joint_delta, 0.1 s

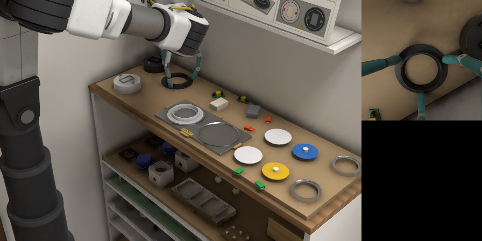R joints 62 1 -81 69 61 -88 42, 598 108 890, 0 0 -100, 91 41 0, 87, tips 0 -50 199, 43 25 200, -43 25 199. Torso joints 498. Base. Camera -375 -1000 1688, 56 63 -55, 74 -67 -2

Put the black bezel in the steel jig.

R499500499499499501500499t500501500i499499500m501500500 B500500500
